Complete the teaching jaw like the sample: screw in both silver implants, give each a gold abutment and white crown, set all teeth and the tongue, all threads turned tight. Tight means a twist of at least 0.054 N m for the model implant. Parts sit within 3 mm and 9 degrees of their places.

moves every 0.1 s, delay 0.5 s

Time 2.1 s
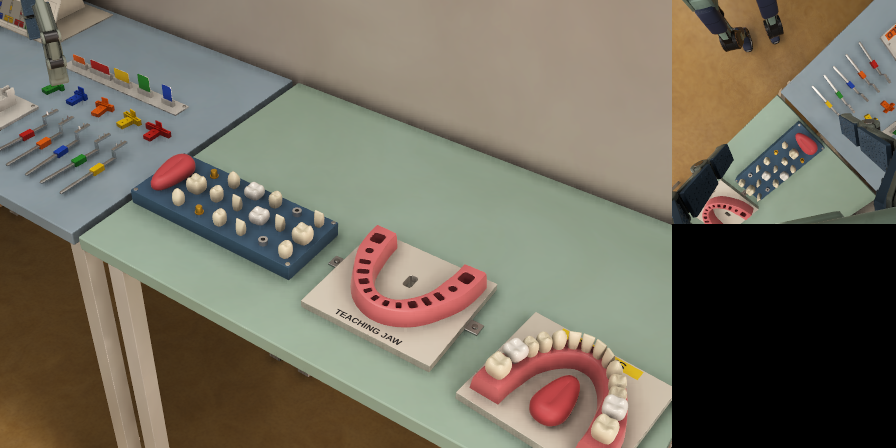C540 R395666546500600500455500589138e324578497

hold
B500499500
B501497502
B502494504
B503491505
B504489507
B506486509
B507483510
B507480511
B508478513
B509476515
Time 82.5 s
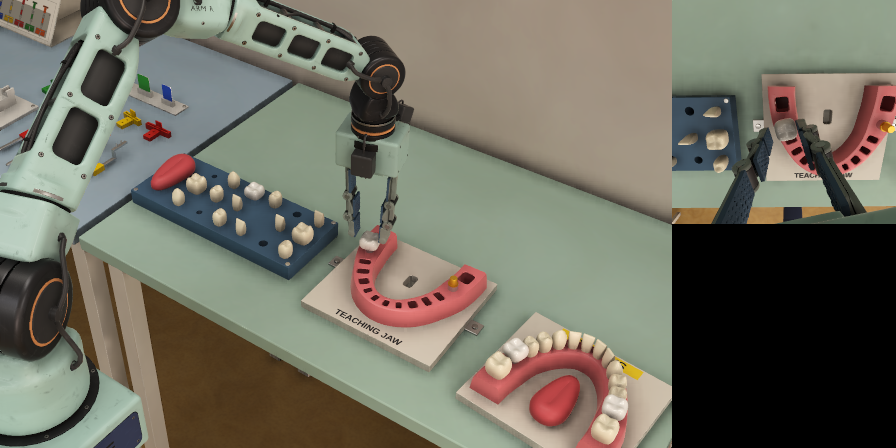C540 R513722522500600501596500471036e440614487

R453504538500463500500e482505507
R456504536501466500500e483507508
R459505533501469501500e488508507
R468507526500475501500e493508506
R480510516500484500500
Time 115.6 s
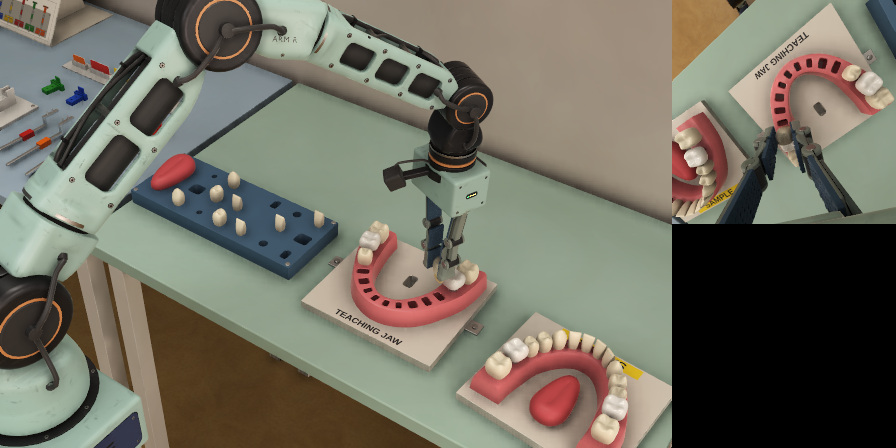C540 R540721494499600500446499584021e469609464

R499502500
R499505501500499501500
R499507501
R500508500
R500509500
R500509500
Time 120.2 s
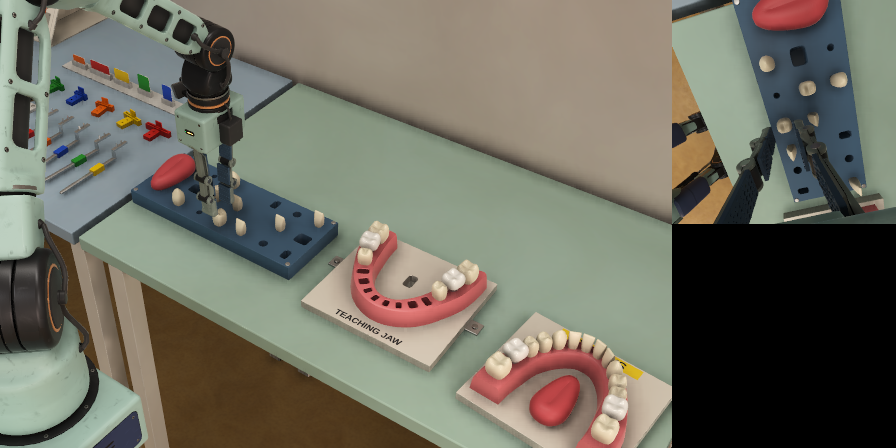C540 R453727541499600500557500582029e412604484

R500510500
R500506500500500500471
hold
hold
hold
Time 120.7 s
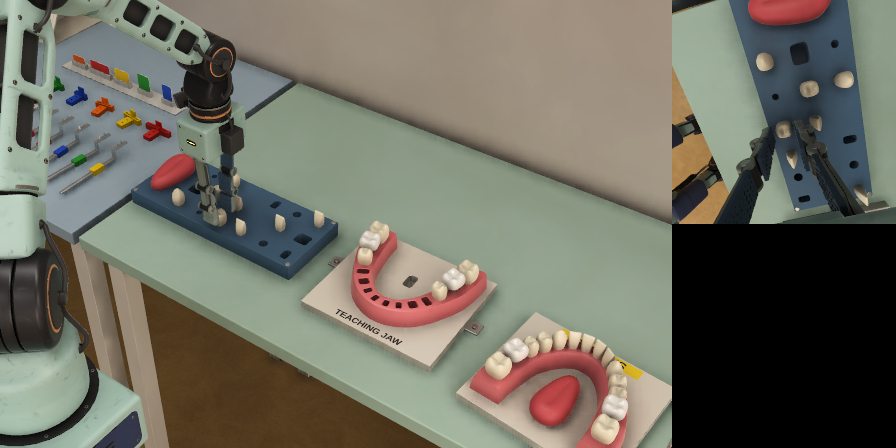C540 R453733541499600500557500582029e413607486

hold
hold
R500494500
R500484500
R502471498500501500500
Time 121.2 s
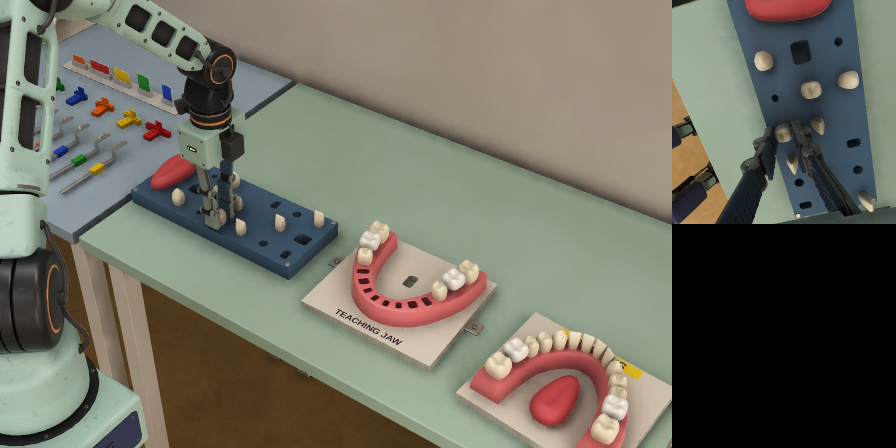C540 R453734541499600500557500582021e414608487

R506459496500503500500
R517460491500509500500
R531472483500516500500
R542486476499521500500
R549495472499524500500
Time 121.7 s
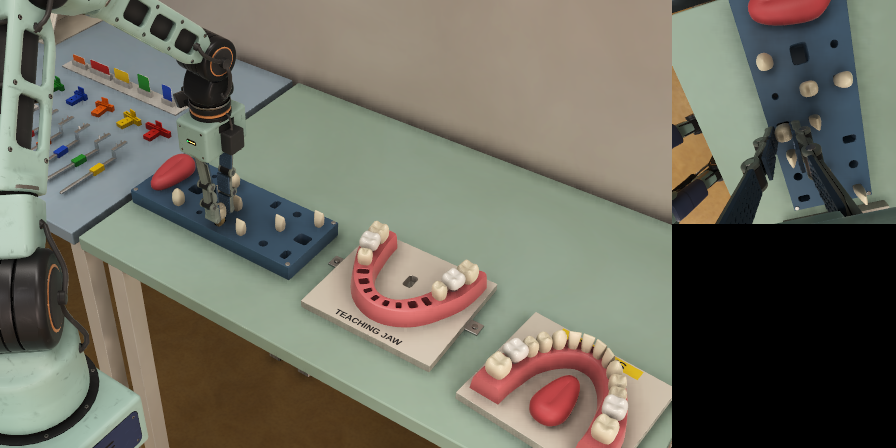C540 R454727540499600500557500582021e413604484

R551499471500526500500e518504503
R552501470500526500500e519507505
R551501471500525500500
R551500471499526499500
R549500472499525499500
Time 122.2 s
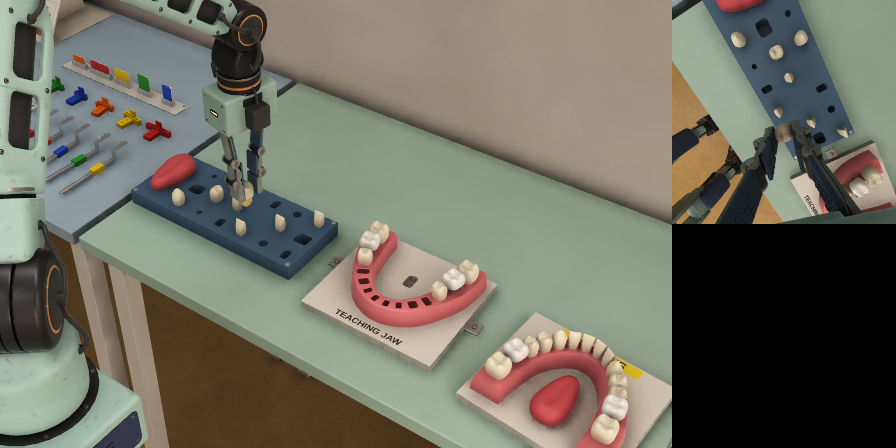C540 R471714530499600500580500560021e418598478

R547502474500523499500
R539508478500519500500
R525515486500512500500
R512519494500506499500
R504519498
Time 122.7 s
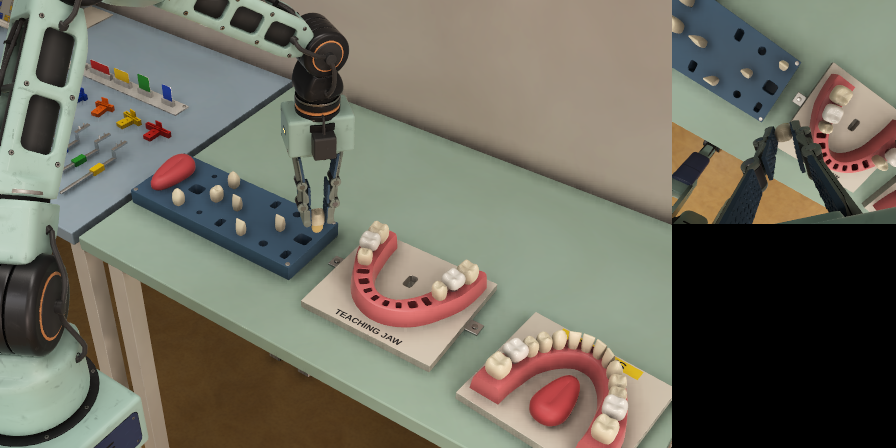C540 R500714515499600500599501515021e431603480

R501514499500501499500
hold
R499501500
hold
hold
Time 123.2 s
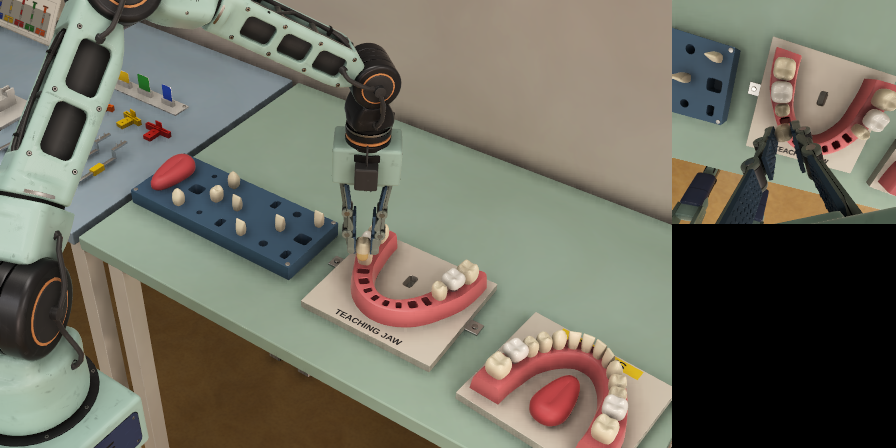C540 R512722508499600500600501494021e440609483

hold
R500502500
R500505500
R500508500
R500508500
R500508500
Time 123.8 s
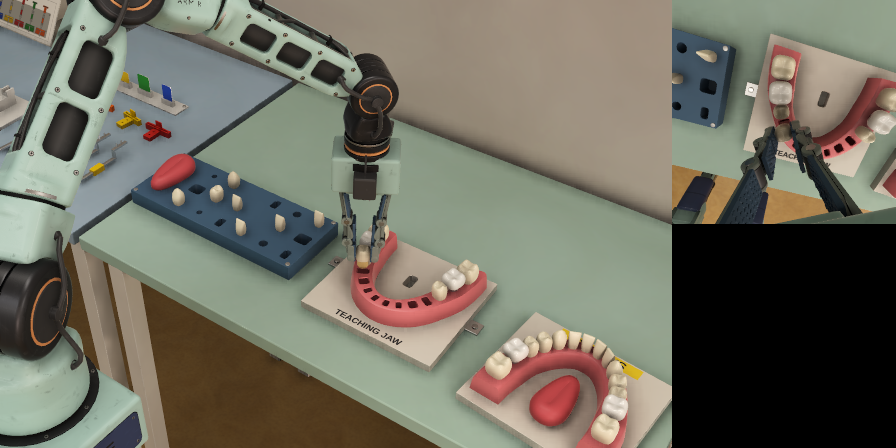C540 R512724508500600500600500494021e440610484

R500509500
R500509500
R500508500
R500505500
hold
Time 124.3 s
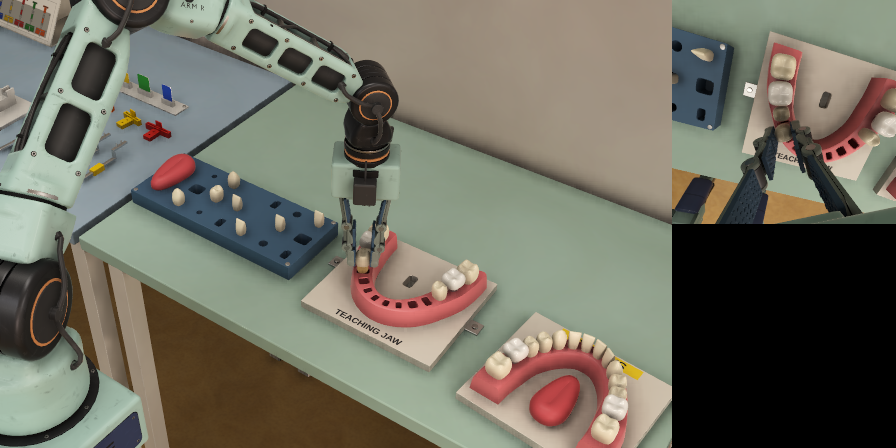C540 R512727508500600500600500494021e441611485

hold
R500502500500499500510
R500502500500499500508
R500501500500500500500
hold
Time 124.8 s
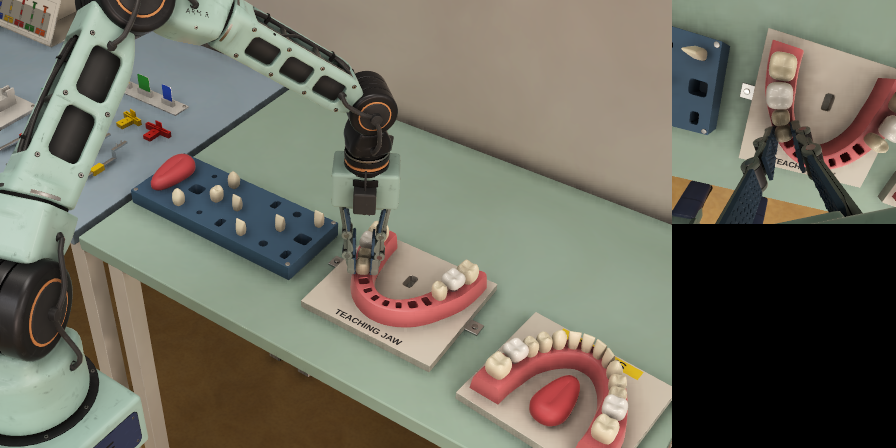C540 R512730508500600500600500494021e442613485

R500494500
R500485500
R497478502500499500500
R491478507500496500500
R480485516500491500500
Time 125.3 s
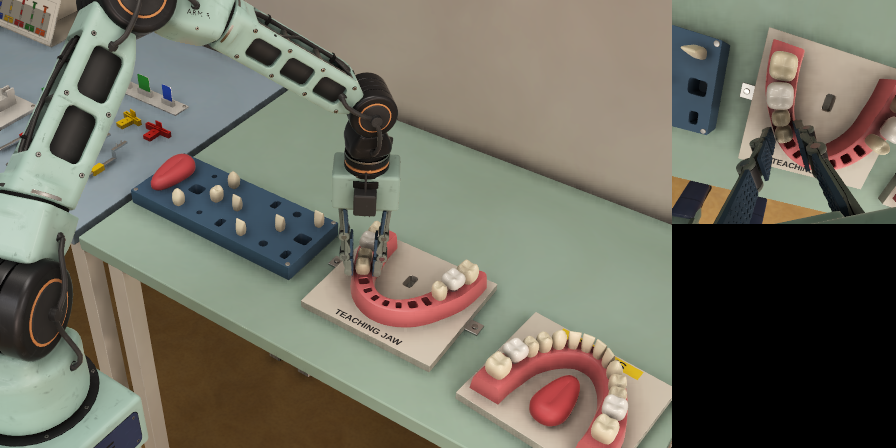C540 R512731508500600500600500494029e442613485

R467494526500484500500
R459499533500480500500e475497504
R456502535499479500500
R455503537500479500500
R455502537500479500500
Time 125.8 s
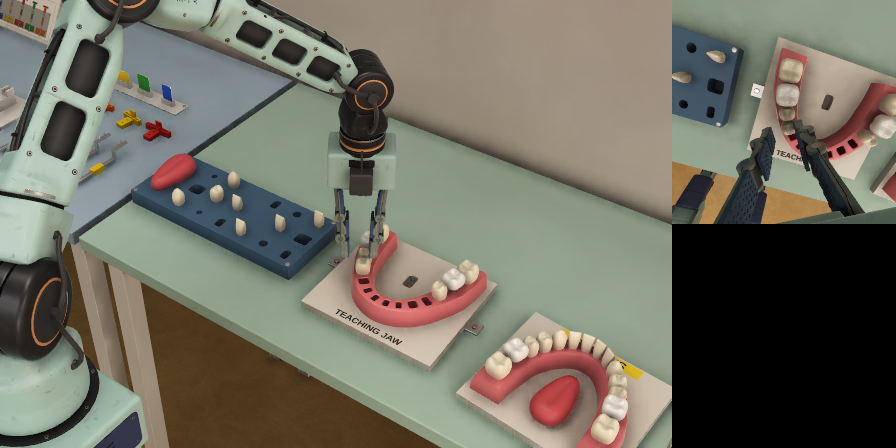C540 R508721511500600501600500501029e437607483

R455502536500479501500
R454503537500479501500
R456503536500479500500
R455503536501478500500
R457504534501480501500
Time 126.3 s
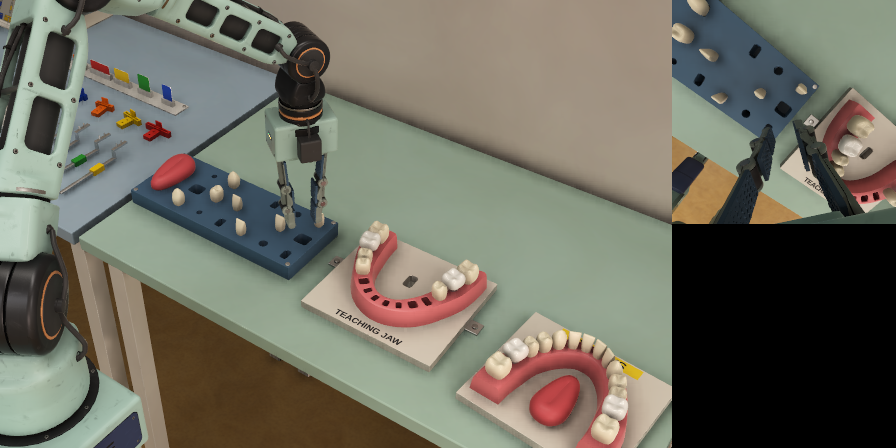C540 R484722530500600500592500540029e424606485

R462504531500482501500
R471506523500486500500
R482509515501492500500
R491508508501496501500
hold
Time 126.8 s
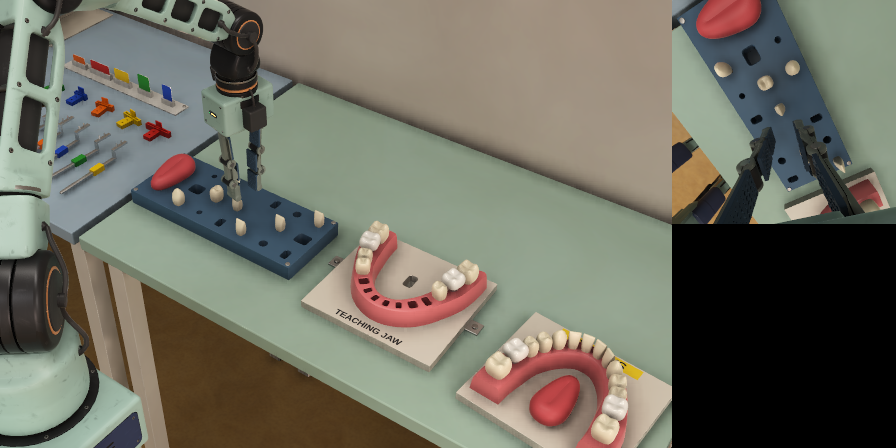C540 R459723550499600500569500573029e415610488

hold
hold
hold
R500504500
R500509499
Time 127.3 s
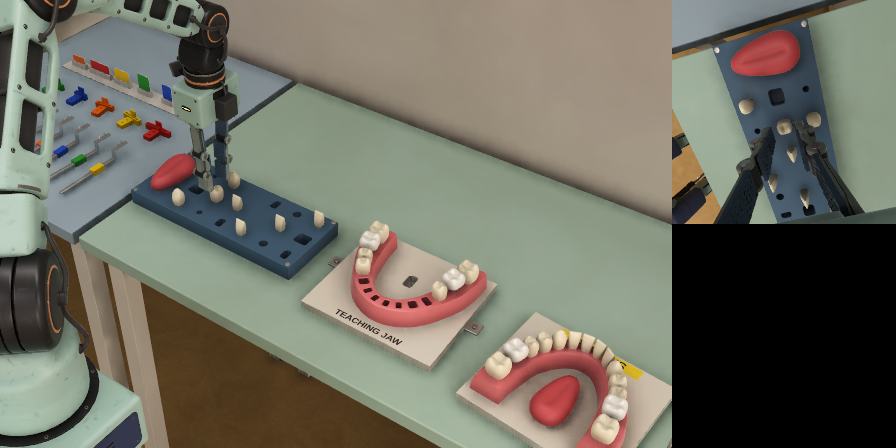C540 R450727557499600500557501582029e412614491

R499513499
R499515500
R500513500
R501508500500500499471
R501503500
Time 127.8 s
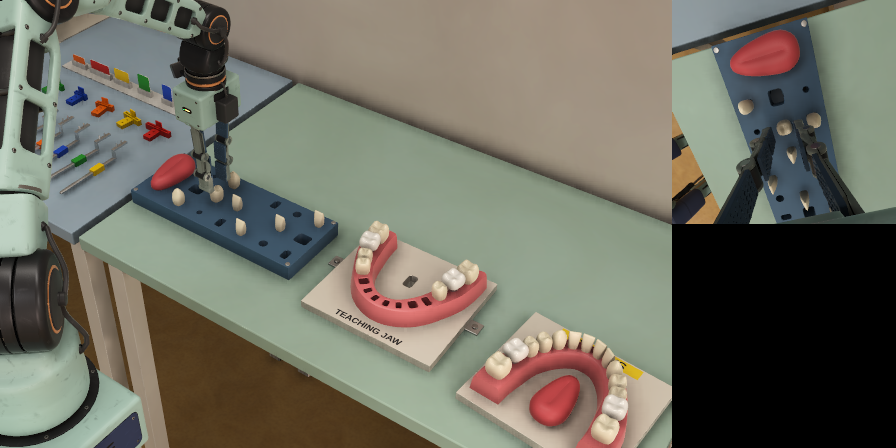C540 R450729557499600500557500582029e412614491

R500501500
hold
hold
hold
R500498500
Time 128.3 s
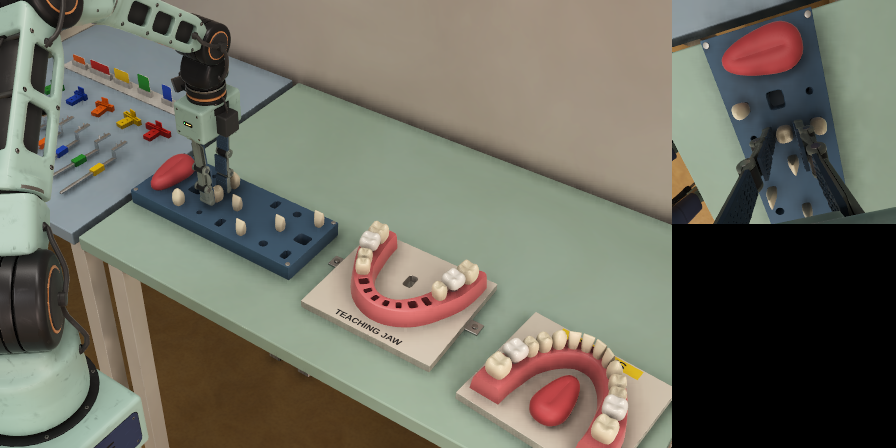C540 R450734557500600500557500582023e412617493

R500489500
R500477500
R503464497500498501500
R509458492500496501500e501479485
R523466482500493500500
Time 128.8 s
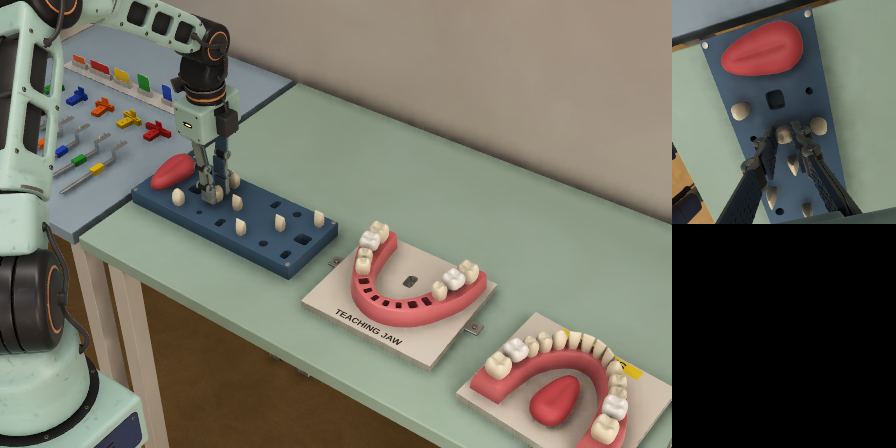C540 R450734557500600500557500582021e412617493

R535479473500488500500
R544491468500486500500
R547497465499485500500
R546500464499484500500
R547500464500483500500
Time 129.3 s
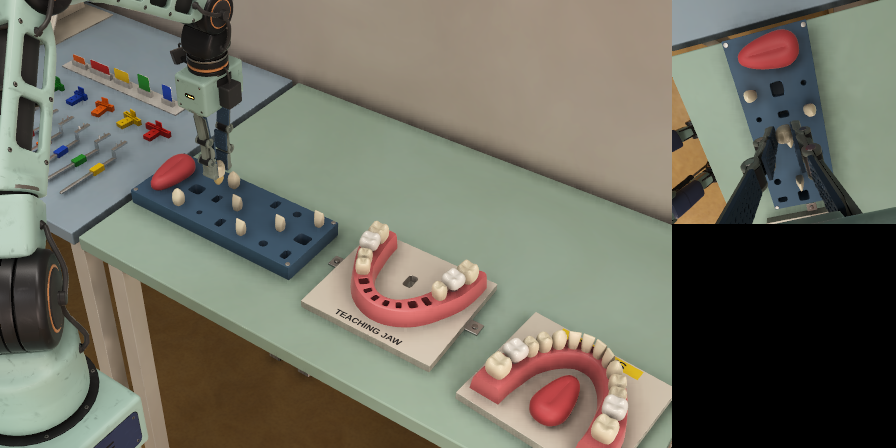C540 R454716553499600501552499586021e413607486

R547501463500483500500
R547500464499484499500
R547500464499484499500
R546500465500484500500
R547500464500484500500
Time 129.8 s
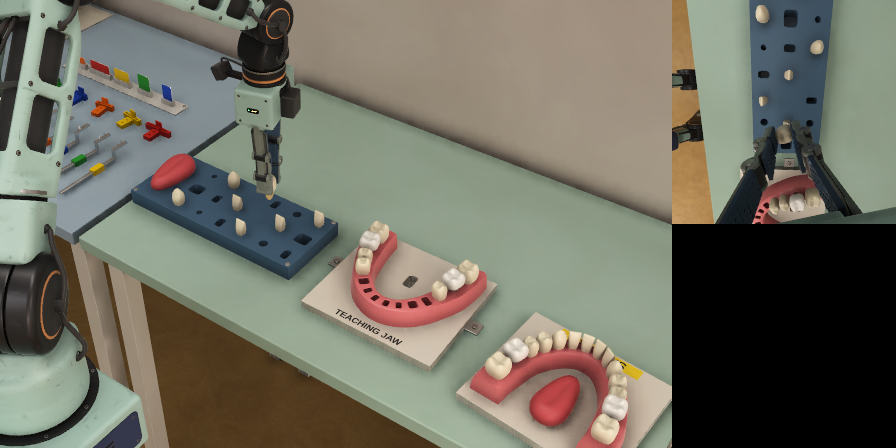C540 R480714534499600501524499597021e428600478

R546500464500484499500
R546500464500484499500e527505490
R547500464500484499500
R545502466500485499500
R540504469500486500500
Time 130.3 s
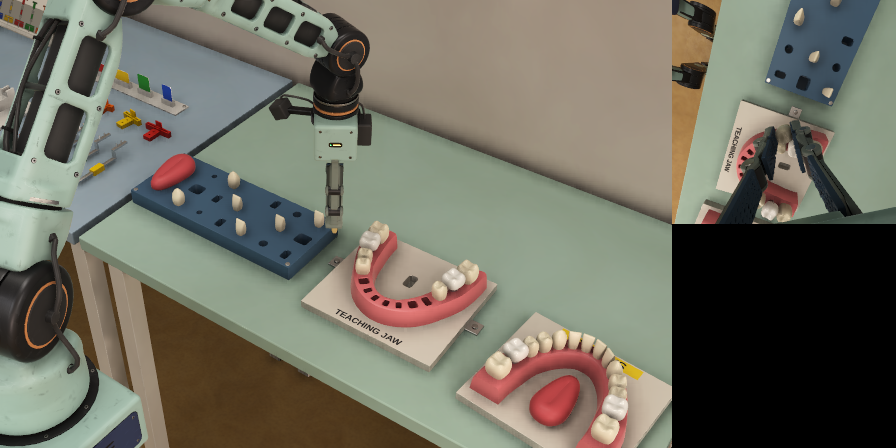C540 R506714514499600501494499600021e444599471

R529511477500490500500
R518517486500493499500
R508519495
R502517499
R500511500
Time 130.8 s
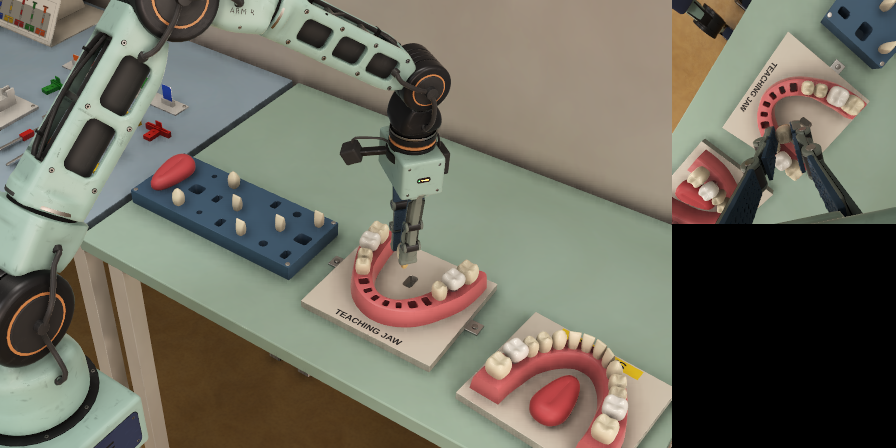C540 R530715495499600501465499594021e460603465

hold
hold
hold
hold
R500502501
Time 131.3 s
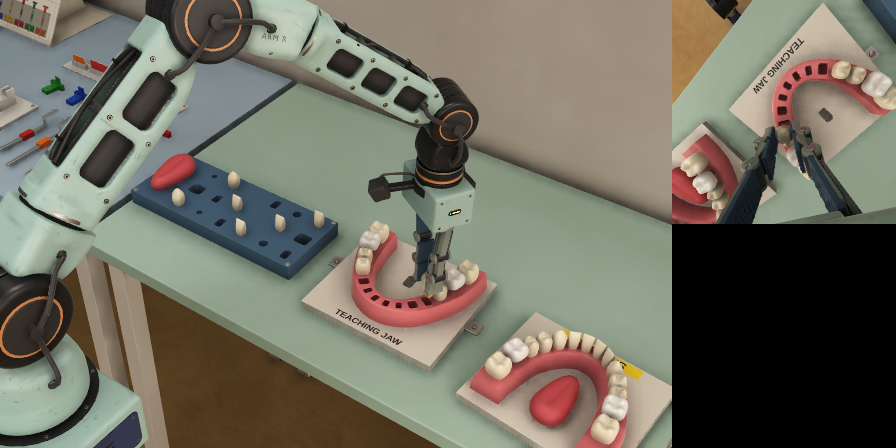C540 R535724492500600501459499591021e466607465

R501504501
R501507501
R500508500
R500509499
R500509499
R500509500
R500508500
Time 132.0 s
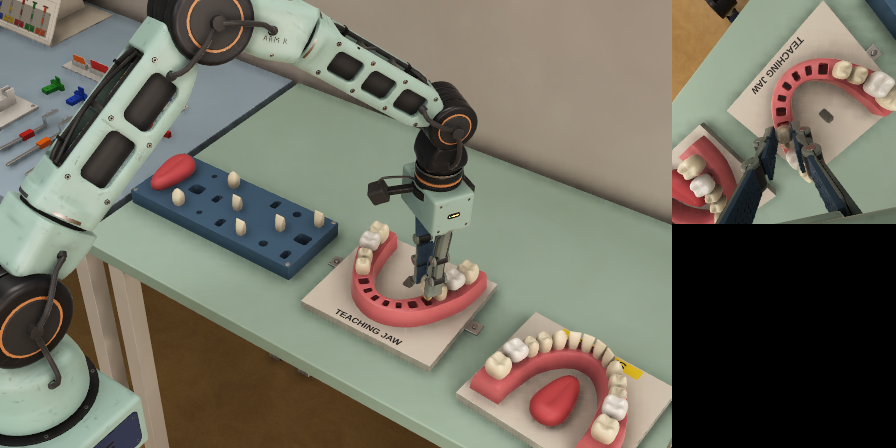C540 R536725492500600501459499591021e466608465

hold
R500502500
hold
hold
R500502500500499501510
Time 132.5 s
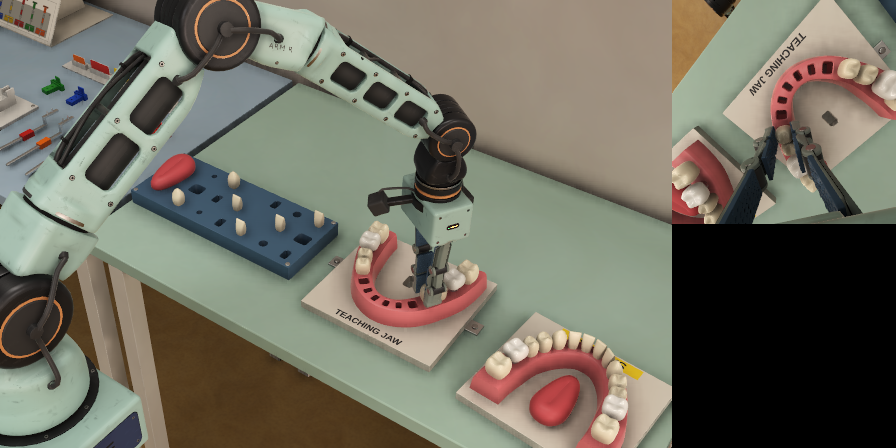C540 R535730492500600501459499591021e468610466

R500502500500499501508
R500502500500500500500
R500500501
R500493501
R500482500
R496477505500503500500
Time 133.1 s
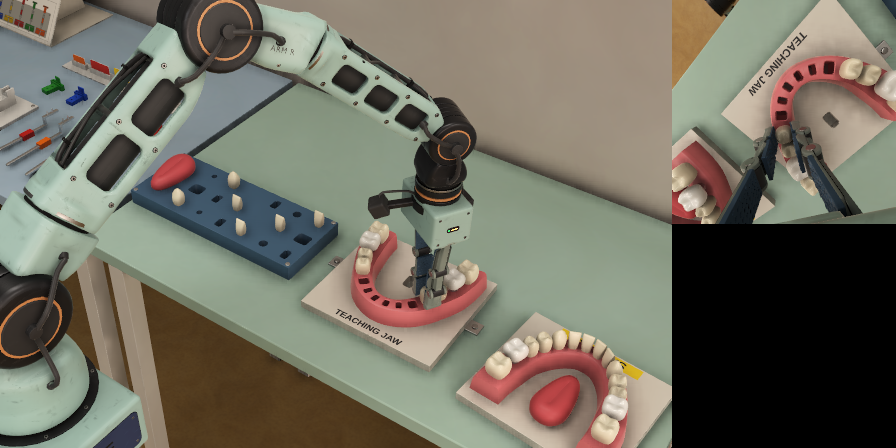C540 R536730492499600501459499591027e468611466

R488479514500509500500
R478488526499516500494
R467496539500523500500
R461502547500528500500
R459504549500529501500e469507528
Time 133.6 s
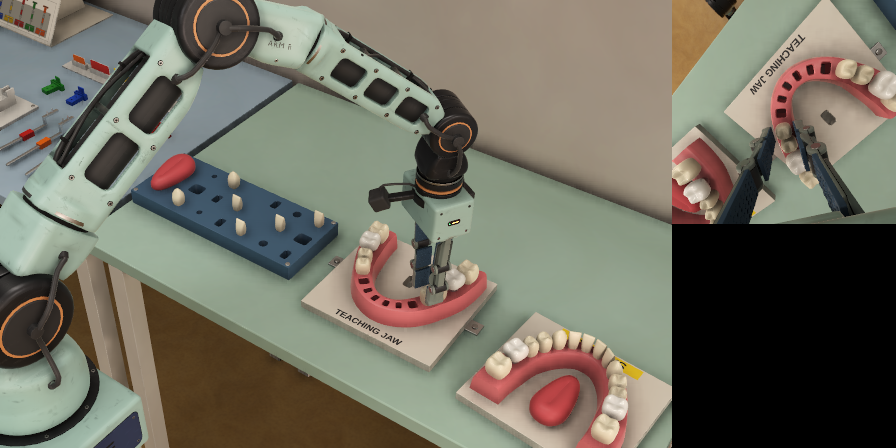C540 R535724493499600501461499592029e466608465

R458504549500530501500
R459503549500530500500
R461504547500529500500
R464505544500527500500
R472508534500521500500
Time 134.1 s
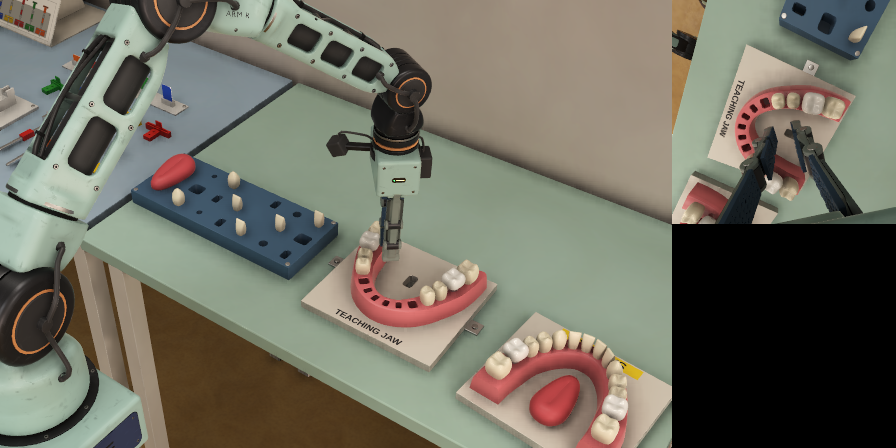C540 R517722514499600501503499600023e452607476

R481510522500513500500
R491508511501507500500
R497504504
hold
hold
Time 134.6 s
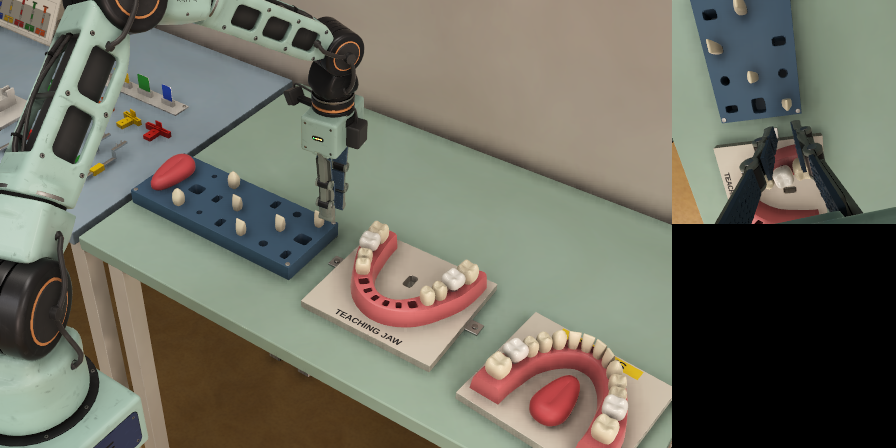C540 R497725538500600500551500586023e437614488

hold
R501504499
R501509499
R500514500
R500515500
R500513500
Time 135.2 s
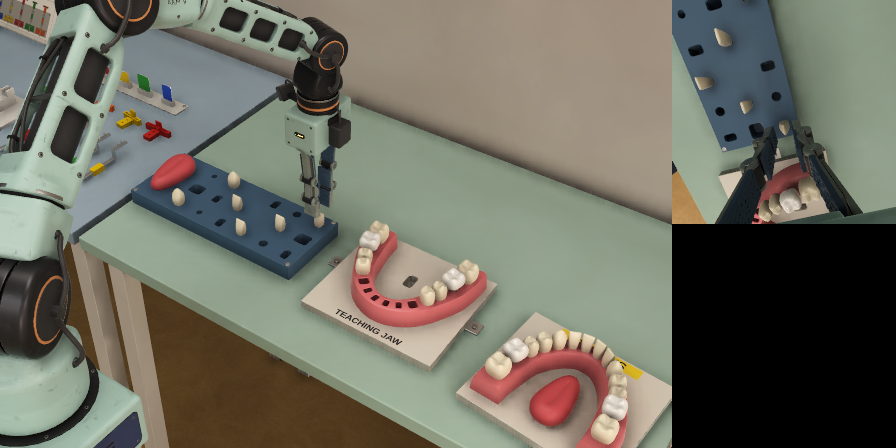C540 R494727540500600501557500582023e436616490

R500509500500500500477
R500504500
hold
hold
hold
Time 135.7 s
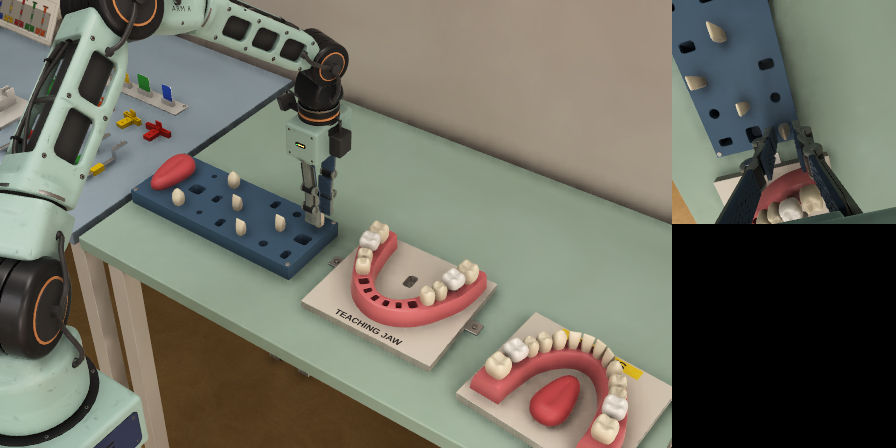C540 R495733540499600501557500582023e437619491

hold
R500498500
R500489500
R500478499
R502465496500501500500
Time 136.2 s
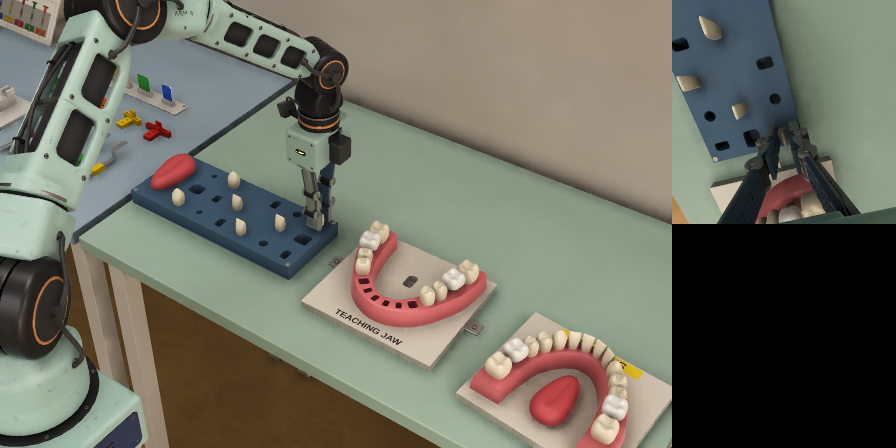C540 R495735540499600501557500582014e437619492

R504459491
R510465478500503501500
R517477463499505501500
R522489454499506500500
R524497449500506500500e508486485
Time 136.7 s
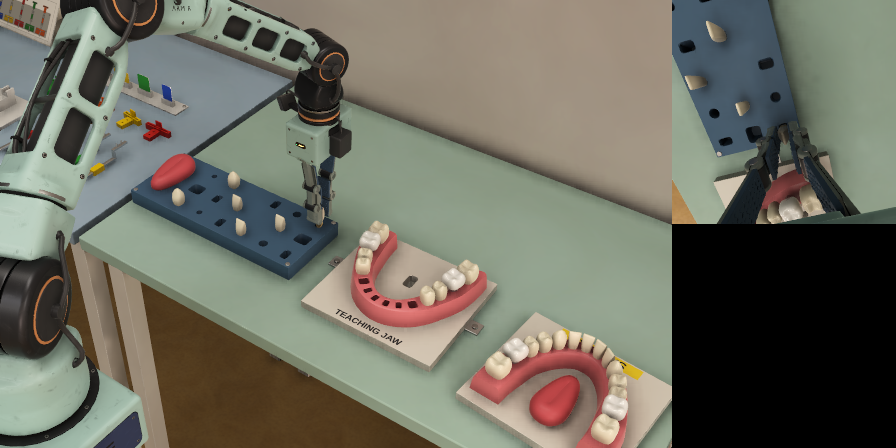C540 R495728540500600501557500582014e436614489

R524501448500506500500
R524501448499506500500
R522502451499506500500
R520504456499506500500
R514511469
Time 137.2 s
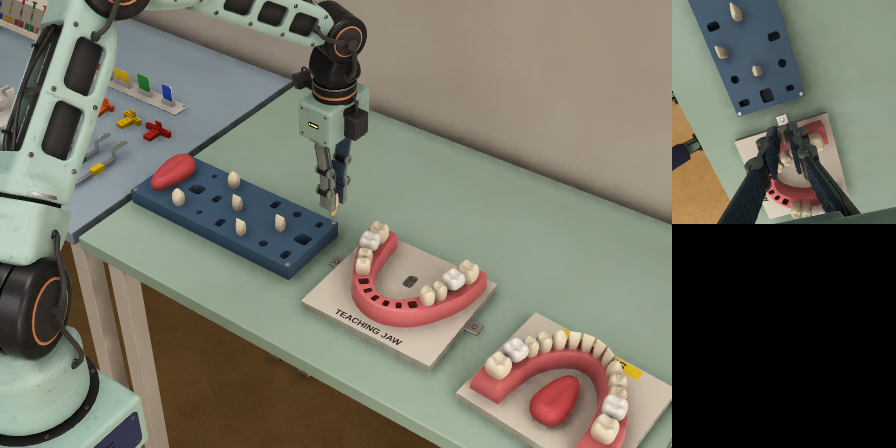C540 R503714522499600501563500577014e438603479

R508518482500502500500
R504520493
R501517498
R500509500
hold
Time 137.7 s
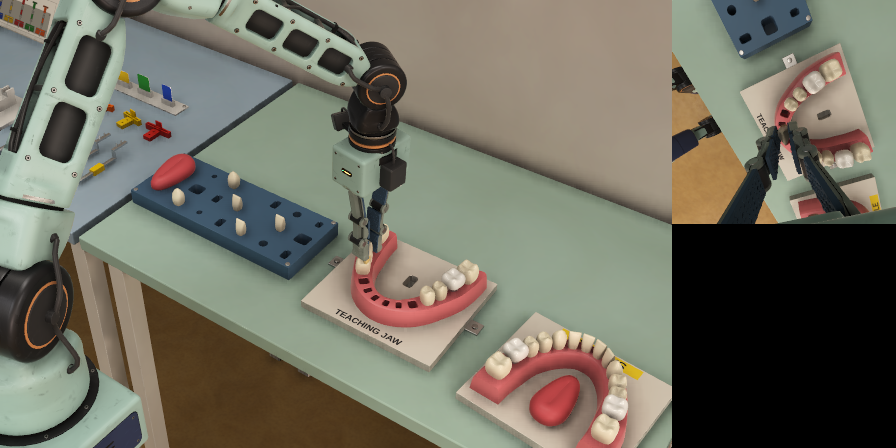C540 R515716496499600501571500570014e445600472

hold
R500503501
R500506501
R500507501
R500508500
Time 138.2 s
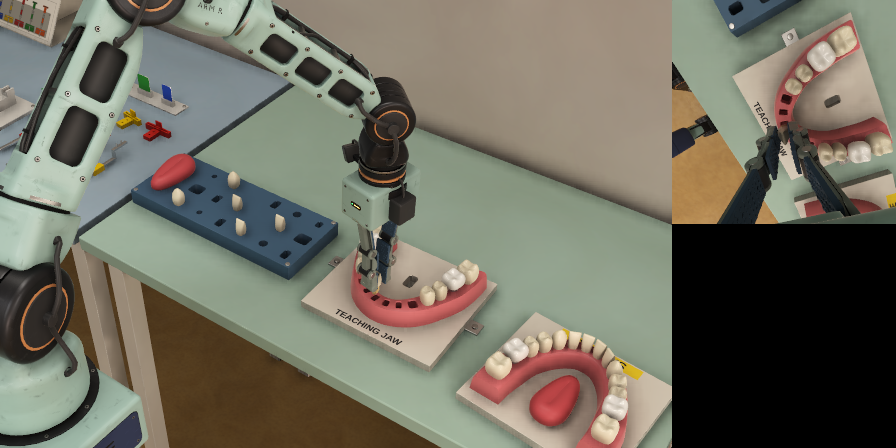C540 R516724493499600501572500569014e448603474

R500508500
R500508500
R500509500
R500509500
R500505500
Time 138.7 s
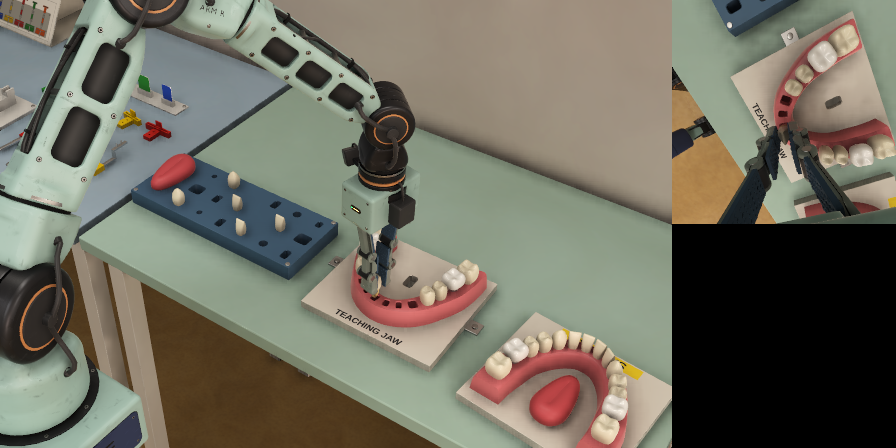C540 R516726494499600501572500569014e449604475

hold
hold
R500501500499500500510
R500501500499500500507
hold
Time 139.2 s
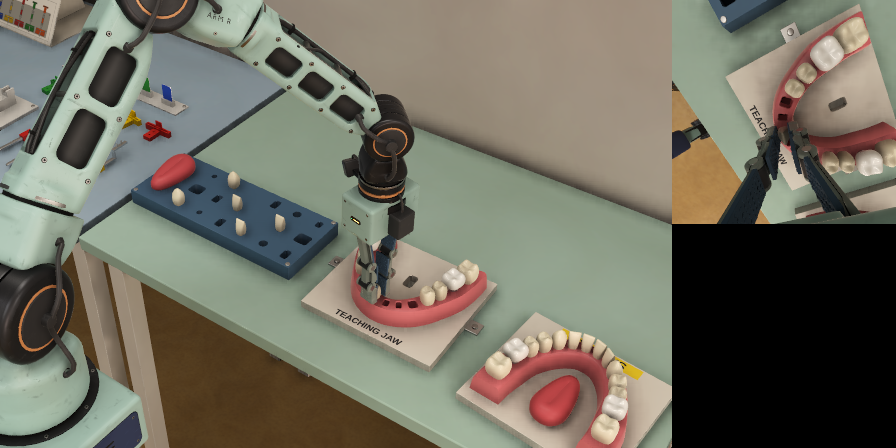C540 R516731493499600501572500569014e451606476

hold
R500494500
R500483500
R497477504
R492479510500499500500
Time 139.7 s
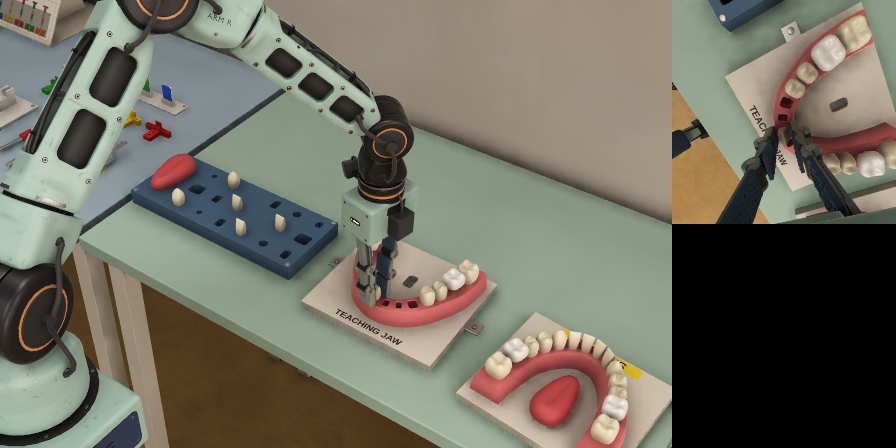C540 R516731493499600500572501569021e450606476

R483486521500497500500
R471495534500495500500
R463500543500494500500
R462503545500494500500
R462504545500494500500e476507515
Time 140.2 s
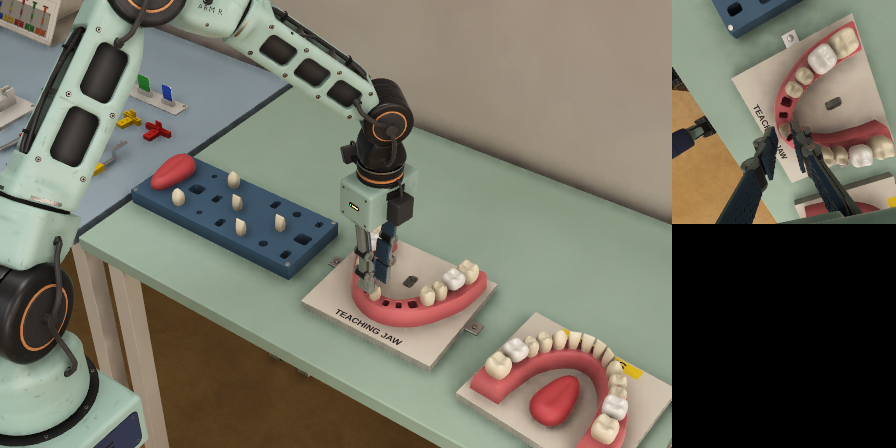C540 R515723495500600500572500570021e446602474

R460504546500494500500
R462505544500494500500
R467506539501495501500
R475507530501496501500
R483509519
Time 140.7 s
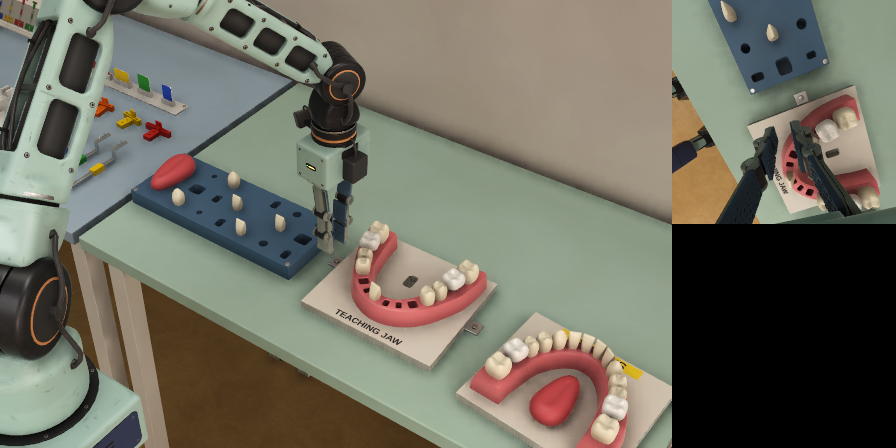C540 R496722517500600500564500577021e434603480

R492508510501499500500
hold
R500500500
R500500499500500500500
R500500500
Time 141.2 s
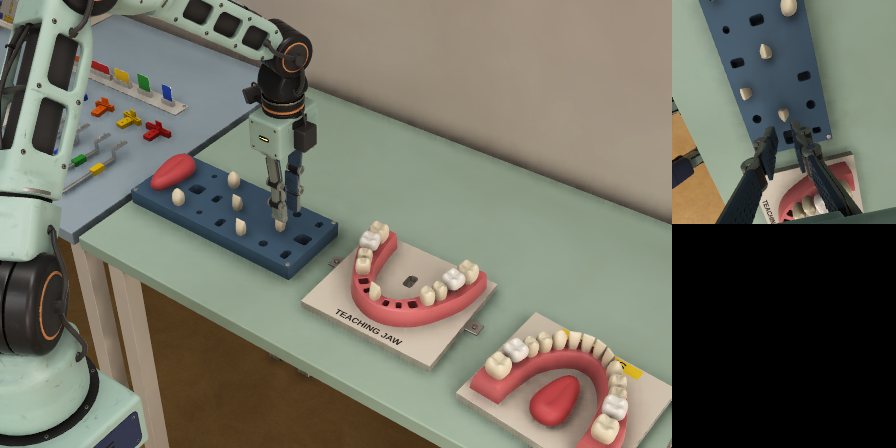C540 R480726536499600500557500582021e426608486

hold
R500502500
R500507500
R500512500
R500515500
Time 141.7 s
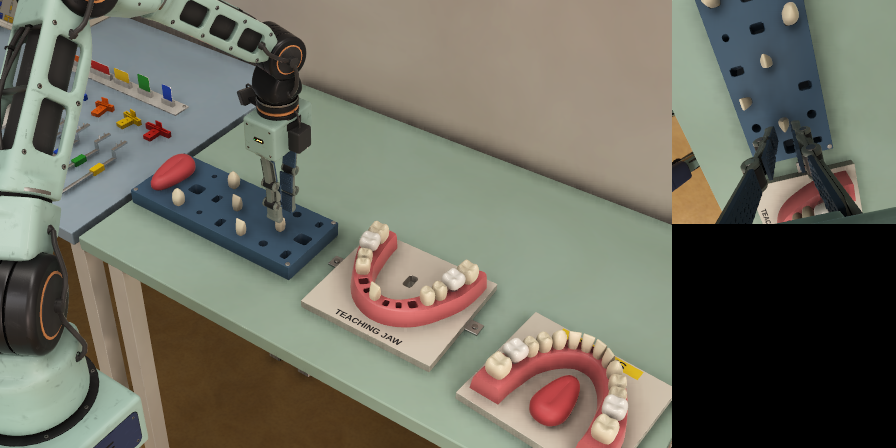C540 R479727537499600500557500582021e426608487

R500514500
R500511500
R500506500500500500479
hold
hold
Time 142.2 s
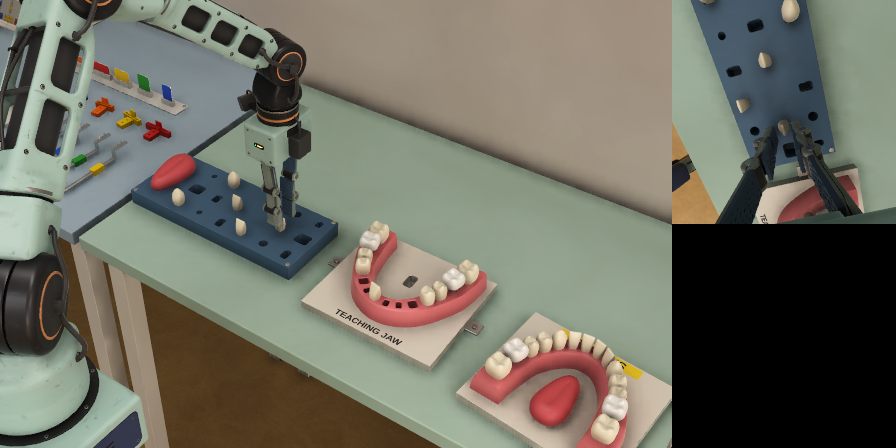C540 R479731537499600500557500582021e427611488

hold
hold
hold
R500493500
R500481500
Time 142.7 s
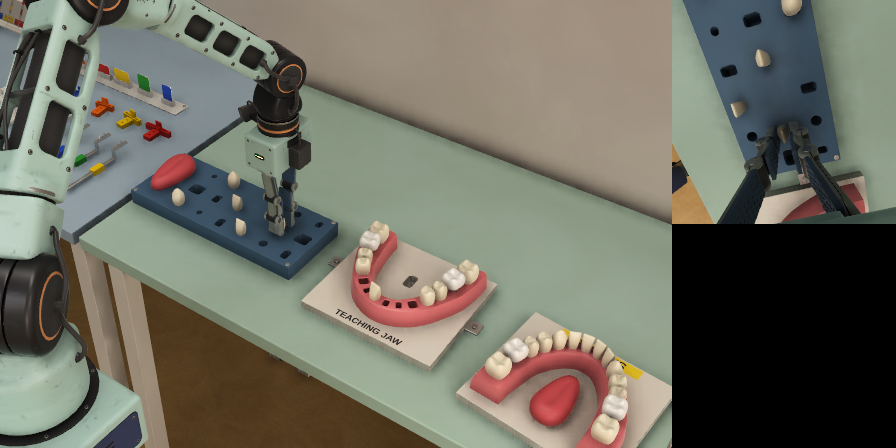C540 R479735537499600500557500582014e427612489

R503468497
R507457492500499500500
R516460482500497500500
R528474468500496501500
R538489458499495501500
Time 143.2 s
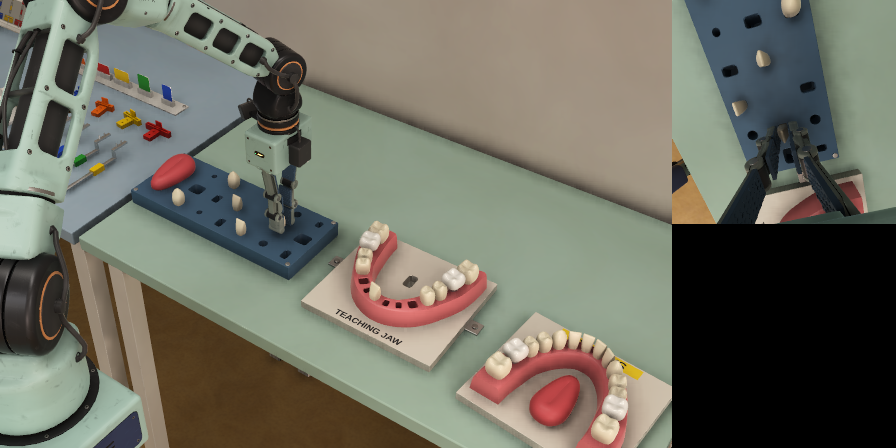C540 R479731537499600500557500582014e427610488

R542497454499495500500e521493487
R542500453500494499500e522495488
R542500452500494500500e524496487
R542500453500495500500
R541502455499495500500
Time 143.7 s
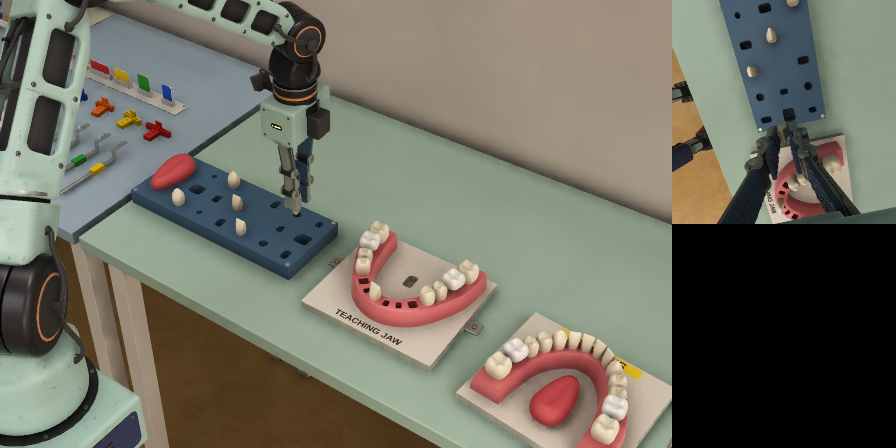C540 R491714524499600501552500585014e431600478

R534506462499495499500
R524514473500496499500
R513519485
R505520495
R500515500
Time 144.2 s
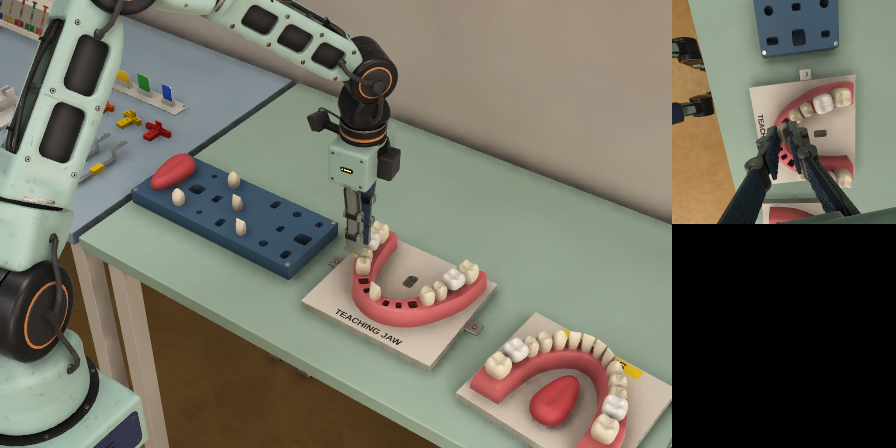C540 R514715498499600501543500590014e446599470

R500507500
R500501500
hold
hold
R500502501
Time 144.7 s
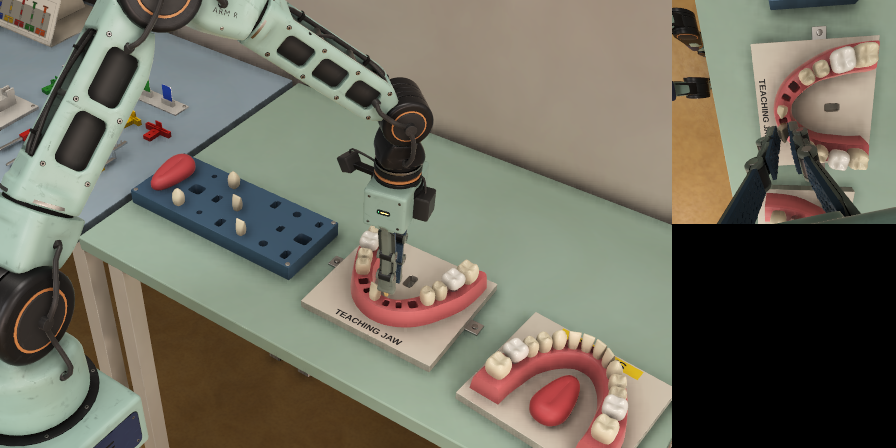C540 R521723490499600501540499592014e453602470

R500505501
R500508501
R500509500
R500509500
R500508500
R500508500
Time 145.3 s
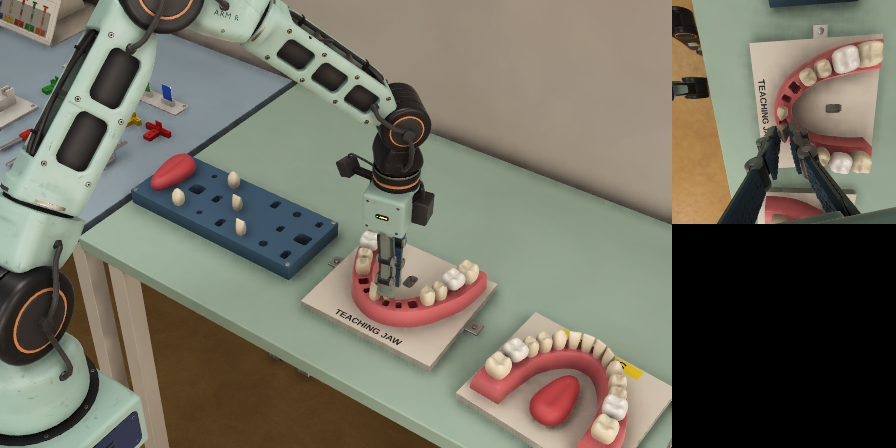C540 R521724490500600501540499592014e453603471

R500508500
R500505500
hold
hold
R500501500500500500510
